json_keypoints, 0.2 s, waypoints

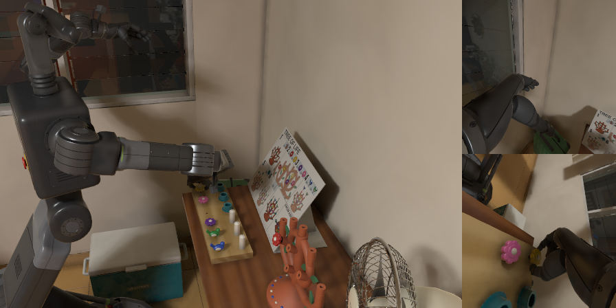R 480 78 50, 31 39 -87, -78 62 0, 21, tips 15 21 124, 15 71 125, 6 44 67, -10 40 59, -21 40 54. L 385 334 575, 65 -39 -66, -70 -64 -31, 96, tips 15 12 123, 21 -106 124, 4 -106 125, -13 -107 122, -28 -104 102. Base. Camera -118 -1155 971, 45 75 -49, 86 -51 1
{"right": {"points": [442.3, 31.5, 154.3, 496.0, 65.3, 50.4, 464.0, 90.9, 50.2], "thumb": [15.1, 21.4, 124.2], "index": [15.3, 70.8, 124.8], "middle": [6.2, 43.9, 67.3], "ring": [-9.6, 39.9, 59.3], "little": [-21.0, 39.7, 53.7]}, "left": {"points": [307.3, 381.1, 654.1, 344.1, 297.4, 557.1, 425.6, 371.6, 593.4], "thumb": [15.0, 12.0, 123.1], "index": [21.1, -105.6, 124.2], "middle": [3.9, -106.2, 125.3], "ring": [-12.6, -106.9, 121.5], "little": [-28.1, -104.4, 102.2]}, "base": [0.0, 0.0, 0.000]}

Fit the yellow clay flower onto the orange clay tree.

{"right": {"points": [441.9, 26.7, 183.2, 490.0, 64.9, 79.2, 469.0, 81.7, 79.2], "thumb": [15.8, 29.7, 122.5], "index": [16.1, 63.6, 123.4], "middle": [6.2, 43.9, 64.9], "ring": [-9.6, 40.9, 57.2], "little": [-20.7, 39.8, 52.2]}, "left": {"points": [307.2, 381.1, 654.4, 344.1, 297.4, 557.4, 425.5, 371.6, 593.7]}, "base": [-0.1, 0.7, 0.001]}
